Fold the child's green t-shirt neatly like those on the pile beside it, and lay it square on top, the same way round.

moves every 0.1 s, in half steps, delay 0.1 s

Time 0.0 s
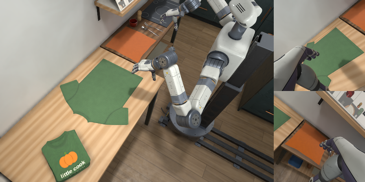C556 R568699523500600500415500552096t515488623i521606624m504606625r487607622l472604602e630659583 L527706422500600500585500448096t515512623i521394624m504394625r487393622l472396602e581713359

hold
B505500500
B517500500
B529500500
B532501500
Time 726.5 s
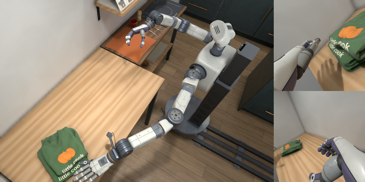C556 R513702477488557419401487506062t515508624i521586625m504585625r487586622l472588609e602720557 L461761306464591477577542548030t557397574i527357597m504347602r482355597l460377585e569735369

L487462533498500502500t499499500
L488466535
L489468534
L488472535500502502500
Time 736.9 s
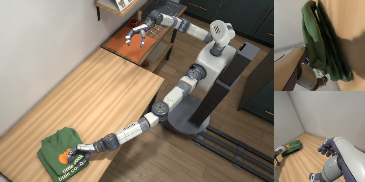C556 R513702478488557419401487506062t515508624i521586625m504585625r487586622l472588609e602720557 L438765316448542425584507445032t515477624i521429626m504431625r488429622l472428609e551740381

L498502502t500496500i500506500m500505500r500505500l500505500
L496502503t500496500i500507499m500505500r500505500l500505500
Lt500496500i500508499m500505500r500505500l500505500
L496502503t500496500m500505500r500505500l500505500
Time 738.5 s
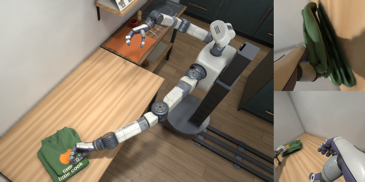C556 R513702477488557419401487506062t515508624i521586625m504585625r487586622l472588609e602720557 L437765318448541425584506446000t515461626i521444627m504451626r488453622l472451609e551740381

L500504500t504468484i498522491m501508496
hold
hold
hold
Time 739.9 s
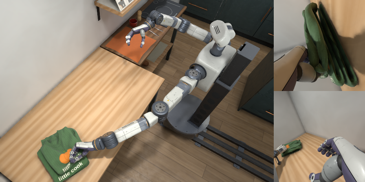C556 R513702477488557419401487506062t515508624i521586625m504585625r487586622l472588609e602720557 L436764318448541425583505445000t514457624i521444627m504456624r488453622l472451609e551739381

L501488496498502500500
L501490496498502500500
L501490494
L503490491498500500500
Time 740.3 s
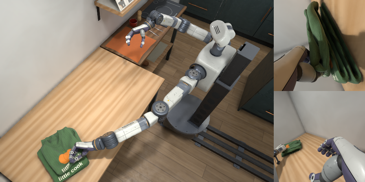C556 R513702477488557419401487506062t515508624i521586625m504585625r487586622l472588609e602720557 L437761317447540425583505444000t514457624i521444627m504456624r488453622l472451609e550739382

L504492489498498502500
L504494489
L504496487498498500500
L504498489498498500500
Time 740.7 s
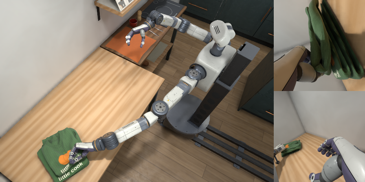C556 R513702477488557419401487506062t515508624i521586625m504585625r487586622l472588609e602720557 L437760315447539424583505444000t514457624i521444627m504456624r488453622l472451609e549739382

L504500489
L506502489498500502500
L505504491
L507506491
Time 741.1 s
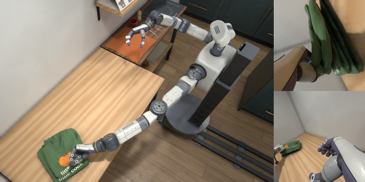C556 R513702477488557419401487506062t515508624i521586625m504585625r487586622l472588609e602720557 L438760313447537424583505445000t514457624i521444627m504456624r488453622l472451609e548739383

L505506493498500500500
L505506493
L505506493
L503506495
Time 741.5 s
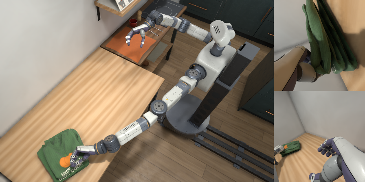C556 R513702477488557419401487506062t515508624i521586625m504585625r487586622l472588609e602720557 L439761311447536423583504445000t514457624i521444627m504456624r488453622l472451609e548740383

L503506495
hold
hold
hold
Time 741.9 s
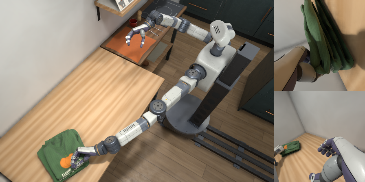C556 R513702477488557419401487506062t515508624i521586625m504585625r487586622l472588609e602720557 L440762311447536423583504445000t514457624i521444627m504456624r488453622l472451609e548740384

L500502500t504475488i498519492m500502498r500497500l500498500
L502504500t502495496i499504497m500490501r499490501l498490501
L502506502500498500500t501516500i500488499m499477502r499479501l499479501
L502506502502498500500t501525501i501484499m499471502r500477500l500477500
L500506502t501529501i500481498m500474501r501485499
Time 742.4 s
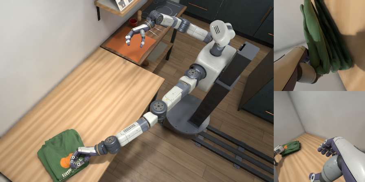C556 R513702477488557419401487506062t515508624i521586625m504585625r488586622l472588609e602720557 L440763311448536423584504445009t515463623i521437626m504442625r487438623l470436611e550740382

Lt500515500i500485498m501482499r501491499l501491499
L500504500t500504500i500492499m501493500r500494500l501494499
Li500498500m500500501r500496500
Lm500504500
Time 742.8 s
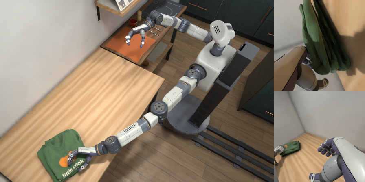C556 R513702477488557419401487506062t515508624i521586625m504585625r487586622l472588609e602720557 L440764311448537423584505445048t515483624i521421625m504420625r488425622l472422609e550740382

Li500501500m500503500
L500500500i500501501
Li500502501
L502500498
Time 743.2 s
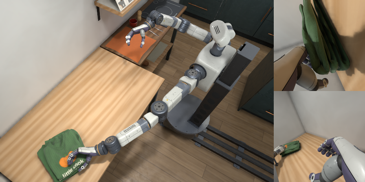C556 R513702477488557419401487506062t515508624i521586625m504585625r487586622l472588609e602720557 L440763311448537423584505445045t515483625i521422625m504423625r488424622l472421609e550740382

hold
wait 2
L502500498
L502498498
L502492500
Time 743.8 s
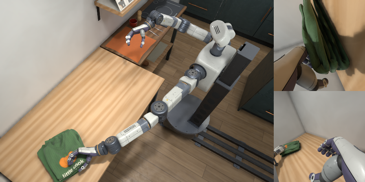C556 R513702477488557419401487506062t515508624i521586625m504585625r487586622l472588609e602720557 L441763310448537423584505445044t515483625i521423626m504423625r488424622l472421609e550740382

L503482504502502498500
L505474503501502496500
L507468505501502496500
L507464505501504496500
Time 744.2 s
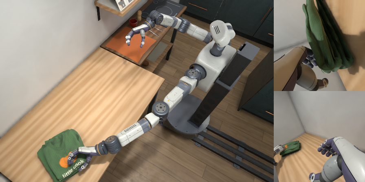C556 R513702477488557419401487506062t515508624i521586625m504585625r487586622l472588609e602720557 L441760311448538424583504445044t515483625i521423626m504423625r488424622l472421609e551739381

L507462505501504496500
L507466505501504496500
L507468505499504496500
L505472503499504496500
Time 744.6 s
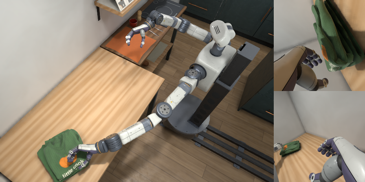C556 R513702477488557419401487506062t515508624i521586625m504585625r487586622l472588609e602720557 L443752312447541426582502442044t515483625i521423626m504423625r488424622l472421609e554737379

L504476501
L502488502
hold
hold
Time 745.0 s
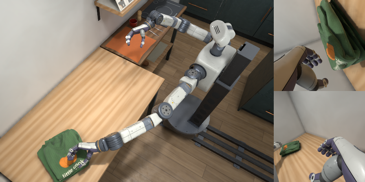C556 R512702478488557419401487506062t515508624i521586625m504585625r487586622l472588609e602720557 L444749312446542427581500441044t515483625i521423626m504423625r488424622l472421609e553736379

hold
hold
L498500500502500500500
L498500502504498499500
L497500509508498499500
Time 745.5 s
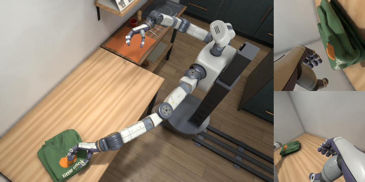C556 R513702477488557419401487506062t515508624i521586625m504585625r487586622l472588609e602720557 L443748312446542427581501441044t515483625i521423626m504423625r488424622l472421609e553736380

L500500512512496500500
L499500516518494501500
L499500518520492501500
L498498523524492500500
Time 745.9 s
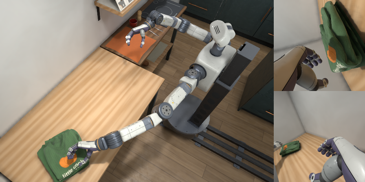C556 R513702477488557419401487506062t515508624i521586625m504585625r487586622l472588609e602720557 L443749315449548429583505444044t515483625i521423626m504423625r488424622l472421609e554736379

L498498525526490500500
L498498527531486501500
L501498528533484501500
L501496530535482500500e505504495
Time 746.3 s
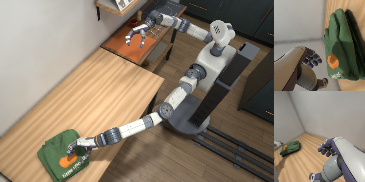C556 R513702477488557419401487506062t515508624i521586625m504585625r487586622l472588609e602720557 L443749320454561436586515452044t515483625i521423626m504423625r488424622l472421609e554735378

L501494530535480502500e504506497
L501494532537476504500
L503494530537474504500
L503490530535472504500
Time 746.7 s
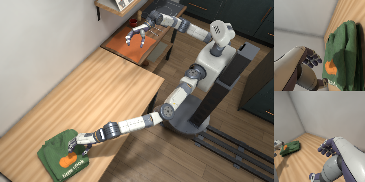C556 R512702478488557419401487506062t515508624i521586625m504585625r487586622l472588609e602720557 L444749328463577448592527473044t515483625i521423626m504423625r488424622l472421609e556736377

L503488528534472507500
L502488526534470509500
L502488522532470511500
L500486522530472511500
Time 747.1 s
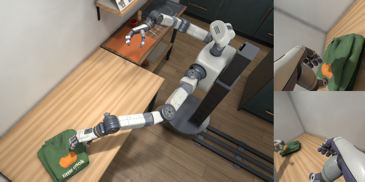C556 R513702477488557419401487506062t515508624i521586625m504585625r487586622l472588609e602720557 L445746334468586461594535500044t515483625i521423626m504423625r488424622l472421609e558735376

L501486520526472512500
L501484518524472512500
L501486516522476512500e501506496
L500486514520478513500
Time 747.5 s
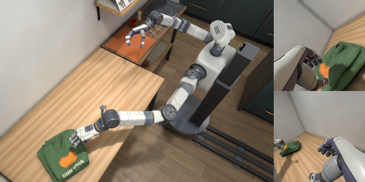C556 R513702477488557419401487506062t515508624i521586625m504585625r487586622l472588609e602720557 L445744338467590471588540525044t515483625i521423626m504423625r488424622l472421609e559735375

L500486512518482511500
L501490508514484510500
L501492506510488509500
L499494504507492505500
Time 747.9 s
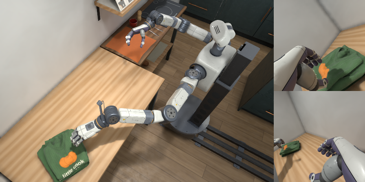C556 R513702477488557419401487506062t515508624i521586625m504585625r487586622l472588609e602720557 L445741340464590477581543540044t515483625i521423626m504423625r488424622l472421609e559735375

L498496502505494503500
L498498502
hold
hold
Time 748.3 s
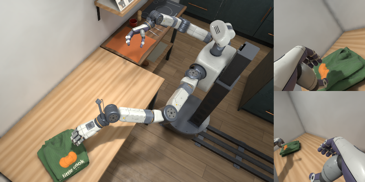C556 R513702477488557419401487506062t515508624i521586625m504585625r487586622l472588609e602720557 L445740341462590478578544545044t515483625i521423626m504423625r488424622l472421609e559735374

Lt503499500i500497500
Lt527485498i501481499m500490502r500496500
Lt548463487i503458491m500467502r499480501l498492499
Lt548444470i505448480m500446493r497462496l494480495
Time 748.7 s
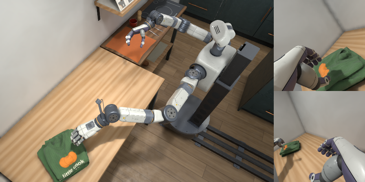C556 R513702477488557419401487506062t515508624i521586625m504585625r487586622l472588609e602720557 L445740341462590478578544545046t532475625i521411626m504417627r488421622l472421609e559735374

Lt522436457i504459477m500443480r496448484l490468486
Lt494447461r497459481l491468480
Li501491492m500483488r498473481l495481486
Lt489487490i501494494m500492492r499487489l498491492
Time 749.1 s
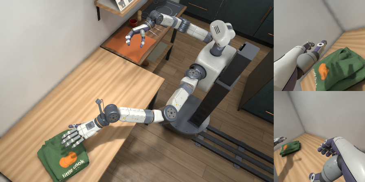C556 R513702477488557419401487506062t515508624i521586625m504585625r487586622l472588609e602720557 L445740341462590478578544545030t565404579i526362602m504355610r483365607l462385593e559735374

Lt494495497i501495495m500494494r499493493l499495494
L498504500t497498499m500495495
L494512499t498500501
L489522498t499500501l500499499
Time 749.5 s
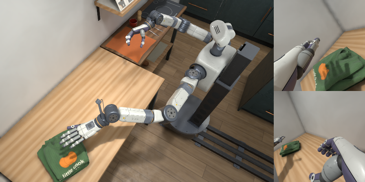C556 R513702477488557419401487506062t515508624i521586625m504585625r487586622l472588609e602720557 L444741341462590478578544545029t556396573i527357597m504347602r482356598l460378585e559735374

L486528498502500498500l500500501
L486532498l500500501
L484534499502500498500
L481538497t501500500
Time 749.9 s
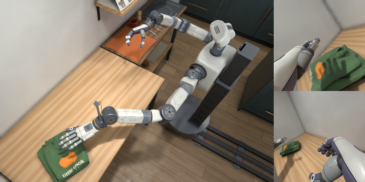C556 R513702477488557419401487506062t515508624i521586625m504585625r487586622l472588609e602720557 L441748341463591479578542545029t556396574i527357597m504347602r482355597l460377586e557736376

L479542497502498498500
L481544497t499500500l500500499
L484544499502498498500t497499500
L485546496
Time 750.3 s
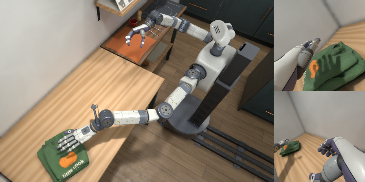C556 R512702477488557419401487506062t515508624i521586625m504585625r487586622l472588609e602720557 L437757340465591480579541547029t556396574i527357597m504347602r482355597l461378585e553737379

L486548498501498496500t499500500
L488546498
L490546500l500500501
L494546499502500498500
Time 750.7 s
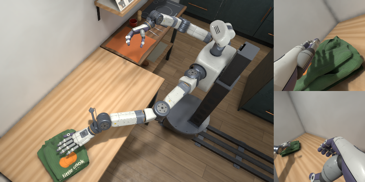C556 R512702478488557419401487506062t515508624i521586625m504585625r487586622l472588609e602720557 L435765340467592480579539547029t555396574i527357597m504347602r482355597l460377585e551738381

L496542499
L498540498502498498500
L498538500502498498500
L500532500l500500499
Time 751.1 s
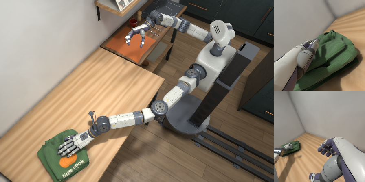C556 R513702477488557419401487506062t515508624i521586625m504585625r487586622l472588609e602720557 L434774340468593481579537548029t555396574i527357597m504347602r482355597l460377586e549739383

L502526500500500498500
L502520500500500498500
hold
L500504502
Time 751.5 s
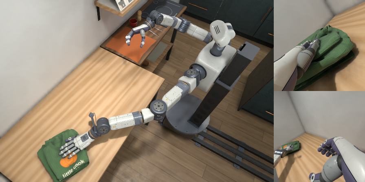C556 R513702477488557419401487506062t515508624i521586625m504585625r487586622l472588609e602720557 L434779340469593481580536549029t555396574i527357597m504347602r482355597l460377585e548740384

L500502502l500500501
L499502504
Lr500500501
L497502507
